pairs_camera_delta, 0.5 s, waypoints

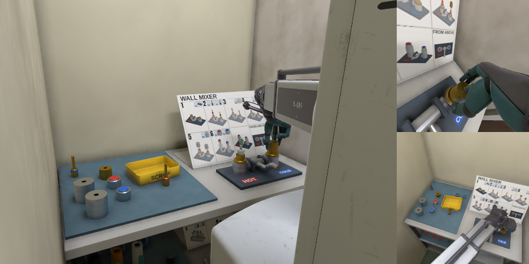R 283 45 1053, -4 96 28, 67 -18 72, 52, tips 15 14 122, 24 81 123, 6 81 123, -9 31 78, -18 32 70. Base. Camera 433, 2 -96 -28

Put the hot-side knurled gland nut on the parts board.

position x=+1 y=-1 z=+1 rotation rx=-1.8 ry=+56.5 rz=+15.6 grip=-8 thumb thumb_x=+0 thumb_y=+5 thumb_z=+0 index index_x=+0 index_y=+0 index_z=+0 middle middle_x=+0 middle_y=-5 middle_z=+0 ring ring_x=+0 ring_y=+0 ring_z=-2 little little_x=+0 little_y=+0 little_z=+1 | base forward=+0 left=+0 turn_left=+0.0
